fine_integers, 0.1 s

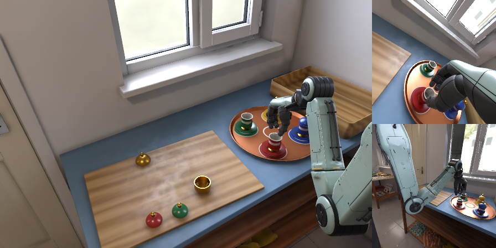R 485 -193 903, 0 -1 -100, 95 -30 0, 28, tips 20 32 149, 30 80 150, 8 80 150, -13 48 80. Base. Camera -27 502 1543, 69 -41 -60, -54 -84 -4
48493,-19307,90325,25298,18492,-92,2847,1957,3229,14900,3037,8005,15003,835,7966,15040,-1335,4844,7970,0,0,0

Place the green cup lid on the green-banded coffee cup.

48171,-14059,89768,24407,19785,-5,2841,1968,3180,14902,3034,8013,15001,833,7974,15037,-1337,4850,7919,1,0,3
